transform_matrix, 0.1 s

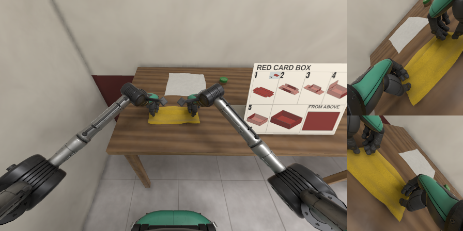R 574 -92 828, 0 -2 -100, 97 26 0, 13, tips 15 33 124, 21 60 125, 4 61 125, -12 62 122, -28 63 109. L 577 95 828, 0 0 -100, -96 27 0, 13, tips 15 -32 124, 21 -60 126, 4 -61 125, -12 -61 122, -27 -63 109. Base. Head 0 42. Camera 132 0 1306, 66 0 -75, 0 -100 0
right matrix: -0.256 0.967 0.000 0.574 0.967 0.256 -0.017 -0.092 -0.017 -0.005 -1.000 0.828; gripper: 0.013; thumb: 0.015 0.033 0.124; index: 0.021 0.060 0.125; middle: 0.004 0.061 0.125; ring: -0.012 0.062 0.122; little: -0.028 0.063 0.109
left matrix: -0.268 -0.963 0.003 0.577 -0.963 0.268 0.000 0.095 -0.001 -0.003 -1.000 0.828; gripper: 0.013; thumb: 0.015 -0.032 0.124; index: 0.021 -0.060 0.126; middle: 0.004 -0.061 0.125; ring: -0.012 -0.061 0.122; little: -0.027 -0.063 0.109
base: 0.000 0.000 0.000
head: -0.001 0.734

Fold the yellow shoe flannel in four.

right matrix: -0.255 0.967 0.000 0.573 0.967 0.255 -0.017 -0.092 -0.016 -0.004 -1.000 0.822; thumb: 0.015 0.032 0.125; index: 0.021 0.061 0.125
left matrix: -0.268 -0.963 0.002 0.577 -0.963 0.268 0.000 0.095 0.000 -0.002 -1.000 0.822
head: -0.003 0.734
